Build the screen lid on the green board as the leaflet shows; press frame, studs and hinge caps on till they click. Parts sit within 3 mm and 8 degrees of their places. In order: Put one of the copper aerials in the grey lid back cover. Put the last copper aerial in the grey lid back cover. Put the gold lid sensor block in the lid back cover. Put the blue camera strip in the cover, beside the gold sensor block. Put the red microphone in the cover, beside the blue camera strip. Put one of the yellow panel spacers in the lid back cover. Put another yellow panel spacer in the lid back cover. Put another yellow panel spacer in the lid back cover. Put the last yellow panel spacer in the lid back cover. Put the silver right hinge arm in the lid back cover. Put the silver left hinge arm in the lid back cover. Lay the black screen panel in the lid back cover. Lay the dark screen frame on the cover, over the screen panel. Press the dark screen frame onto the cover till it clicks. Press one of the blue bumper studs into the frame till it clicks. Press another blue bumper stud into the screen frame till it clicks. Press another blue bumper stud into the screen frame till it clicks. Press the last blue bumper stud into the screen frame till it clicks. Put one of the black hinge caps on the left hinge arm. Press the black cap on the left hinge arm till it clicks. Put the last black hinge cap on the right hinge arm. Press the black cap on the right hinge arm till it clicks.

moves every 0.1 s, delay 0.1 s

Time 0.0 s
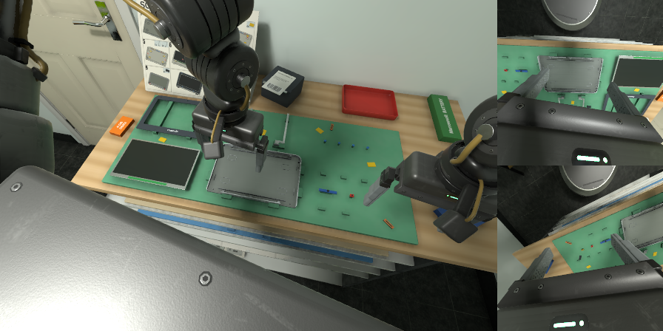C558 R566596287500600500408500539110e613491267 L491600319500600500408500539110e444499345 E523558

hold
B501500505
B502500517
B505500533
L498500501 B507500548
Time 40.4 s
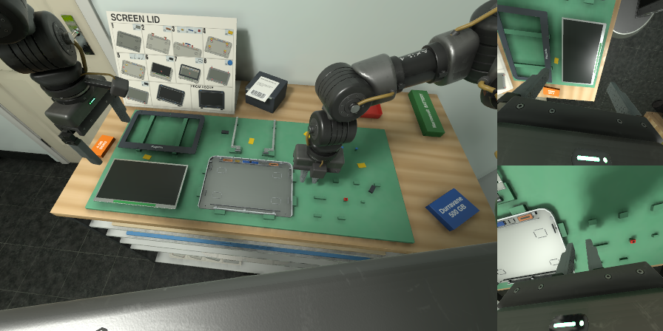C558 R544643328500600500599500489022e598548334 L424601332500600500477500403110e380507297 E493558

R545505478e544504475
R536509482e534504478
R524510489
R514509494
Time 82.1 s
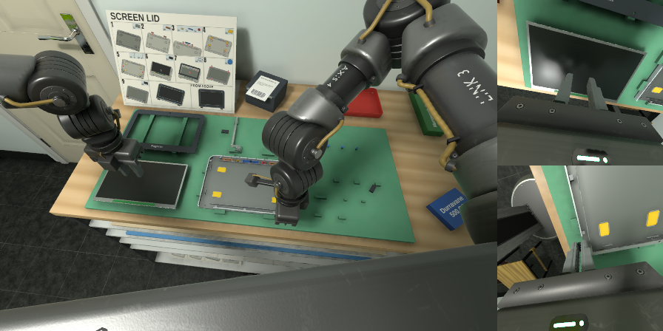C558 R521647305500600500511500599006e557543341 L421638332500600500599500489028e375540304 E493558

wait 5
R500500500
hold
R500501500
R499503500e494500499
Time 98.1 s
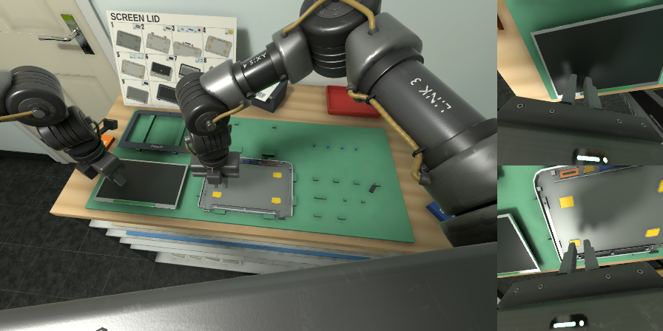C558 R477643326501600500600499496015e529544335 L406643330501600500590499456015e366542296 E493558

R460506505500504501500 L462506511500480501500e490506489
R474508504501503501500 L475508508500487501500e494506494
R485509502 L486508505500492501500e499505499
R494505502 L494504503500496500500
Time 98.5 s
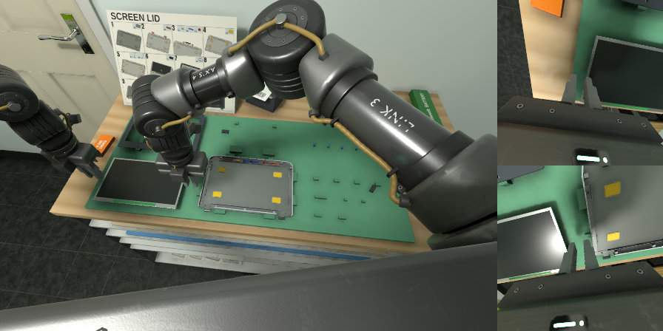C558 R459645327501600499599499489015e514548327 L390645335500600500599500485015e361544291 E493558

hold
R501500500500500500500
hold
hold
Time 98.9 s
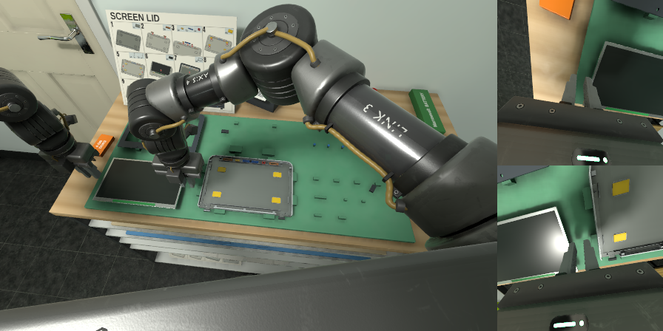C558 R457646328500600500599500489015e511549326 L388646335500600500599500489015e360545291 E493558

R500503500 L501504500
R500507500 L502507500
R500507500 L502507500
R499505500 L501505499
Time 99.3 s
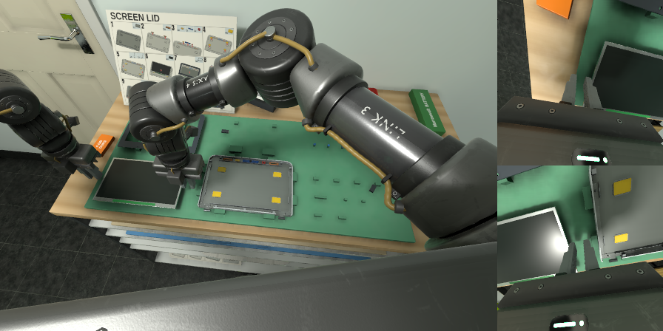C558 R457648328500600500599500489015e511550326 L388648335500600500599500489015e361546292 E493558

R497502500 L503503499
R496501500 L504501499
R497500500 L505499500501500501500
R497500501 L504499500
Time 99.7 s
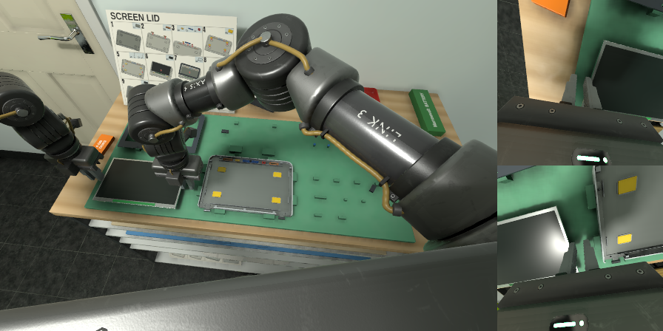C558 R456649328501600500599499489014e510551325 L389649335500600500599500489014e361547292 E493558

hold
R497500500 L504500500
hold
hold
R497494500 L504493500
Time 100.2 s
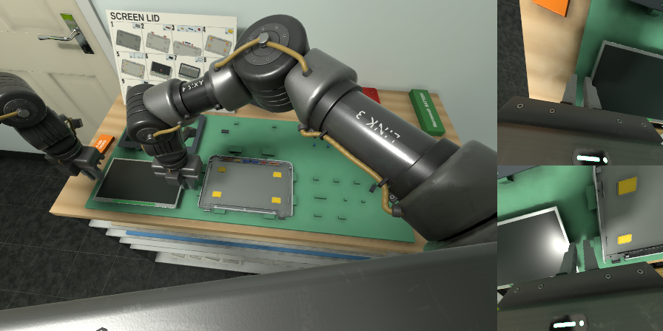C558 R456649328501600500599499489014e509551325 L389649335498600500599502489014e362547292 E493558

R497487500 L504487500
R500486499 L508486500
R506489499 L513489500
R514494500 L521493500
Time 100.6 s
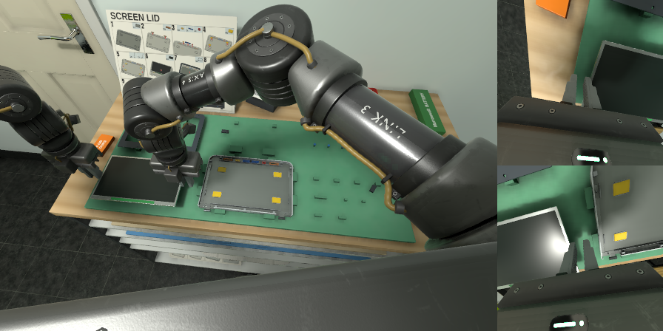C558 R457645328502600500599498489014e510548325 L390645335498600500599502489014e361544292 E493558

R522497501 L529497500
R531499500 L538500500
R539499500 L546499501
R544498499e542493519 L551499500500500498500e524500523
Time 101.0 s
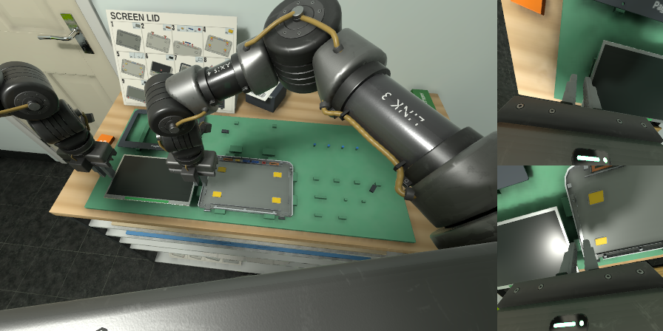C558 R469644328502600500599498489014e520547331 L402644335498600500599502489014e365544296 E493558

R547498499e544492517 L554499499
R547499499 L554499499
R547499499 L554499499
R547499499 L554499500
